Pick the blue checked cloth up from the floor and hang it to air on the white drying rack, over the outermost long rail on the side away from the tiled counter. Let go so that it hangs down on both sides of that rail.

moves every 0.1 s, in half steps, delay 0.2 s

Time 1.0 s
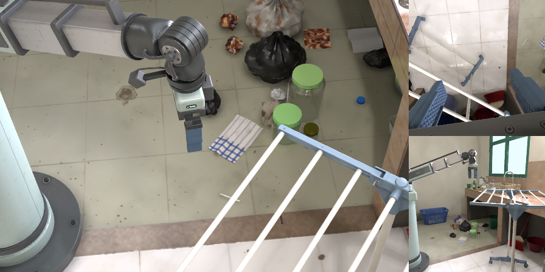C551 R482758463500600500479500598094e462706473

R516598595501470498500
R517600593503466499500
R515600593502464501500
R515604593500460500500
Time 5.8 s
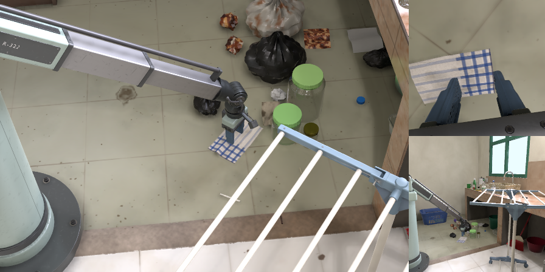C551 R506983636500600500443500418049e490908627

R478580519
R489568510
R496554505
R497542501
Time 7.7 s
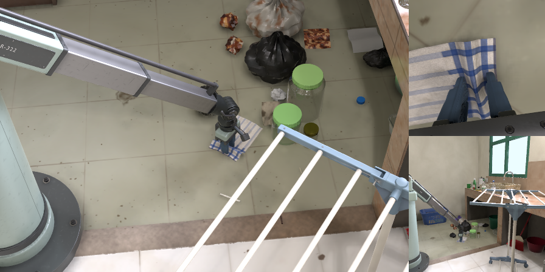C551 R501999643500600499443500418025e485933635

R506506507502500501490
R507506510502500501493
R507506508500502500495
R506506507
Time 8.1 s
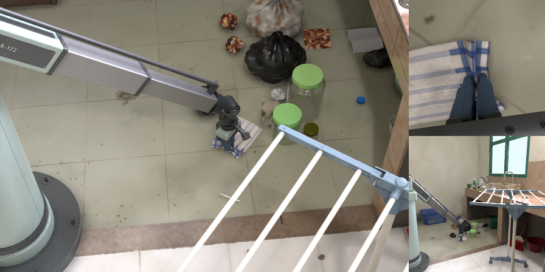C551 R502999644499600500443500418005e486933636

R504506506501500498500
hold
hold
R502502501
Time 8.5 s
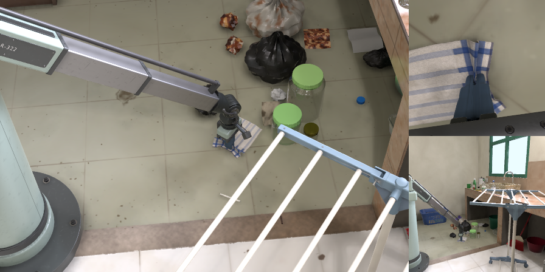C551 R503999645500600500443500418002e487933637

R502488501
R502466501
R501436498
R498412495
R495388491
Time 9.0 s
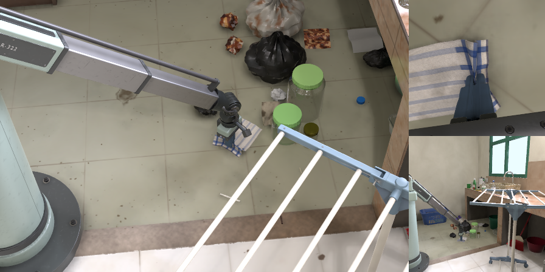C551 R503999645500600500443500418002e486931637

R495370487
R493360481
R490362478500502500500
R488364473500504500500
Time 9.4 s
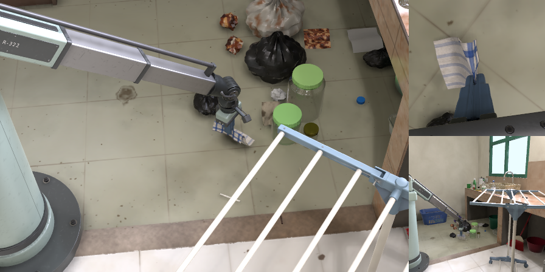C551 R502980643500600500443500418002e485910635

R487366470500506500500
R487364466500510500500
R486368463499512502500
R486370458499514502500
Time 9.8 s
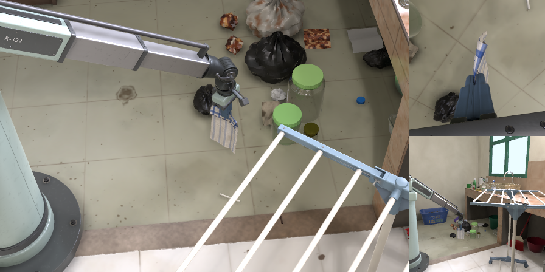C551 R499952637501600500440500420002e481883629

R484376458500514500500
R486396463500510500500
R490426474500506500500
R496462485
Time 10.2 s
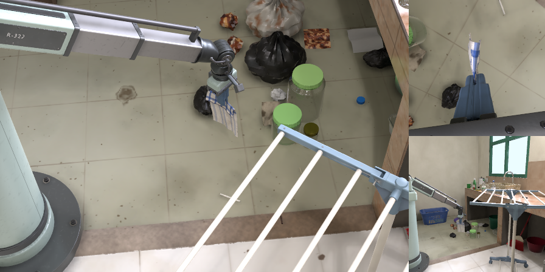C551 R496925629500600500433500426002e477858621

R498486495
hold
hold
hold
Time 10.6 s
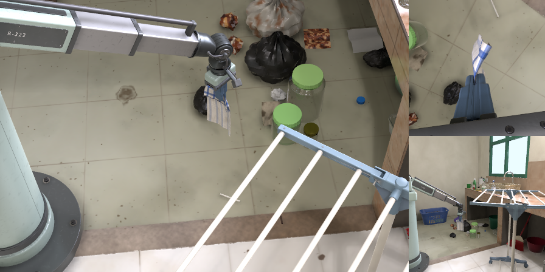C551 R495918626500600500432500427002e475848617

hold
hold
hold
hold
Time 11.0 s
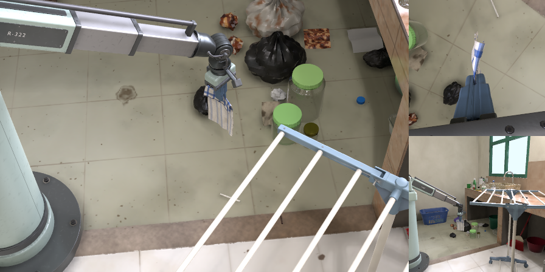C551 R495918626500600500432500427002e475848617

hold
hold
hold
hold
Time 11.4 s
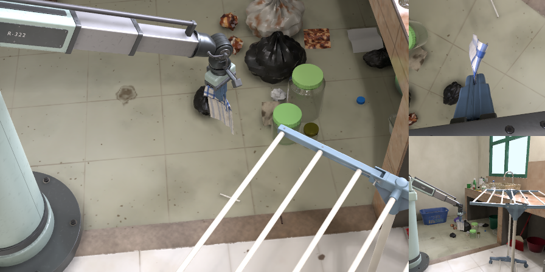C551 R495918626500600500432500427002e475848618

hold
hold
hold
hold
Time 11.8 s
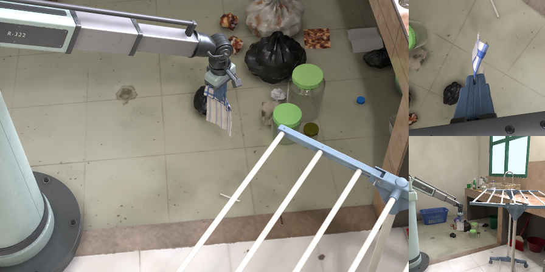C551 R495918626500600500432500427002e475848618

hold
hold
hold
hold
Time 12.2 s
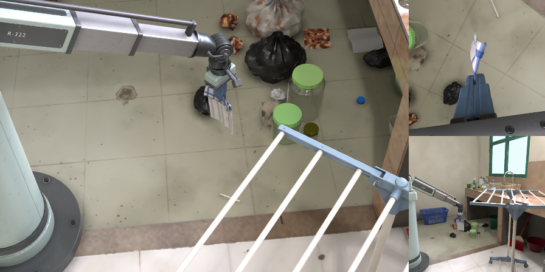C551 R495918626500600500432500427002e475848618

R498478490500508500500
R493454481500518500500
R490424469500520500500
R488404459500518500500
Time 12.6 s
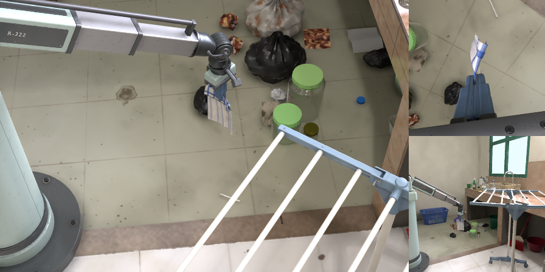C551 R495915625500600500429500429002e475847617

R486384448500516500500
R484376442500516500500
R484372438500518500500
R486372434500520500500
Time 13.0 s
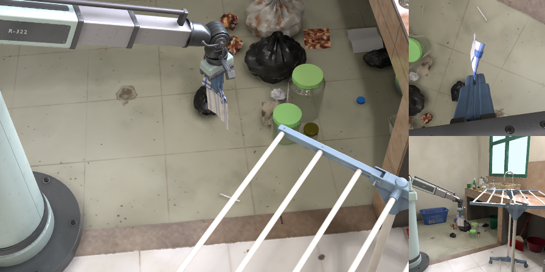C551 R493895616500600500421500439002e472830609

R487374432500522500500
R488376431500522500500
R488378429499522502500
R490378425497524501500
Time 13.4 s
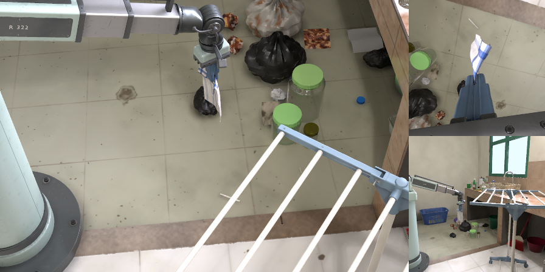C551 R490868603500600501413500451002e467806597

R491380423498524499500
R491380419500526500500
R493382418500526500500
R494384416500526500500
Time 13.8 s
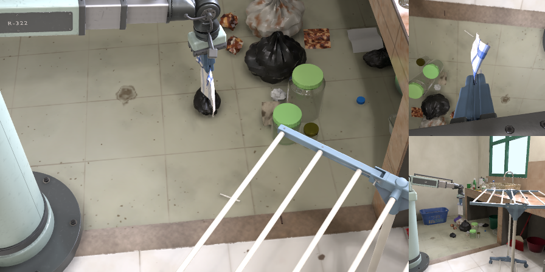C551 R487843587500600500406500467002e463784584

R495386414498526499500
R495384410499526502500
R498388409499526502500
R499390405500526500500
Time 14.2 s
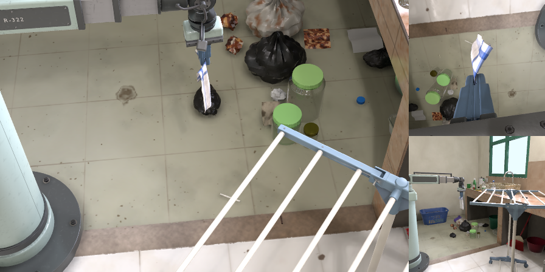C551 R486819570500600500401500485002e461764569

R501390402498528499500
R501394402498526499500
R503396398499526502500
R503398396499526502500
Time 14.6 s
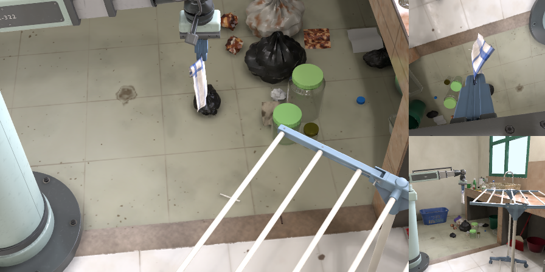C551 R485796551500600500400500503002e460744553

R506400391500526500500
R507402389498524499500
R510406386497522501500
R511410384499522502500
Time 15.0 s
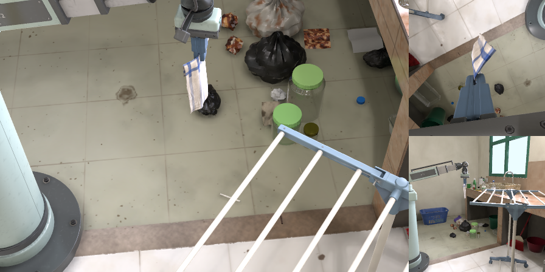C551 R485776530500600501402500521002e461726535

R511416384500520500500
R512416378500520500500
R515426380497518501500
R517432376497516501500
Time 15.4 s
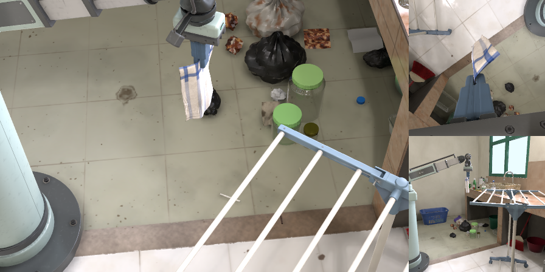C551 R487757506500600501407500536002e464710515

R519436372500516500500
R521442367500514500500
R525452364500512500500
R525458362498510499500
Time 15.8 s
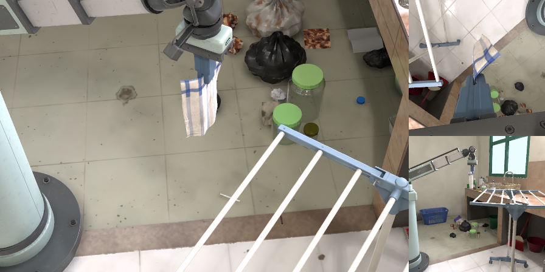C551 R491743480500600501411500546002e469696492

R531470360498508499500
R533482361497508501500
R533498374
R532508391500502500500
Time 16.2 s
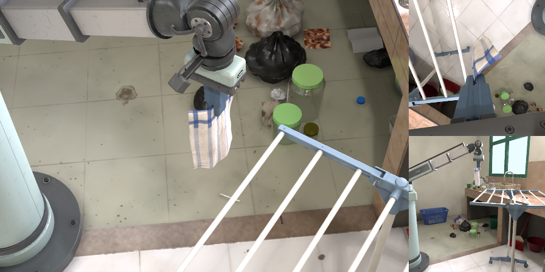C551 R497735448500600500415500553002e477687460

R528514414
R523516429
R520516447
R513514462
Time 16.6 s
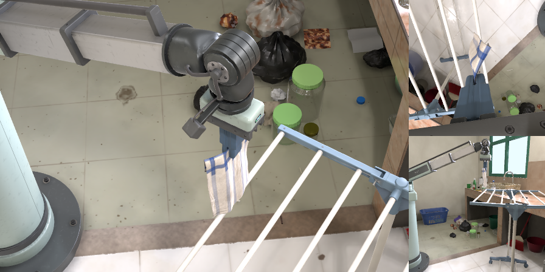C551 R502737431500600501415500553002e483688445

R506508481
hold
hold
hold
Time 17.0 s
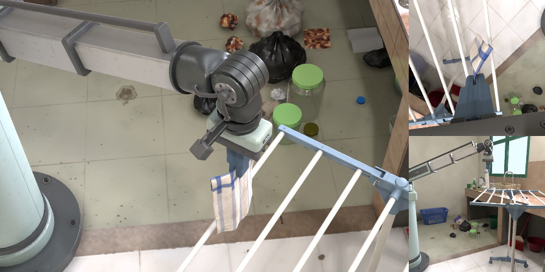C551 R505739424500600500415500553002e486690438

hold
hold
hold
hold
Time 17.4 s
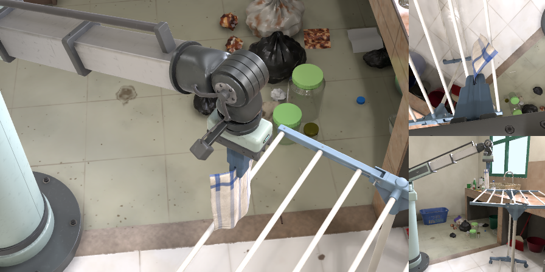C551 R505739424500600500415500553002e486690438

hold
hold
hold
hold
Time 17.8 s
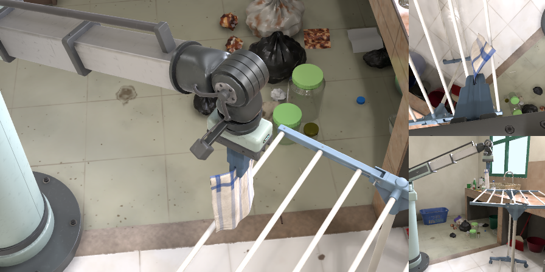C551 R505739424500600500415500553002e486690438

hold
hold
hold
hold
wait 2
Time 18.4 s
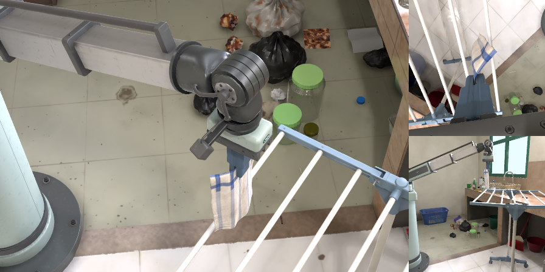C551 R505739424500600500415500553002e486690438

R499516502
R497536503
R494558504
R494570504
R494582504
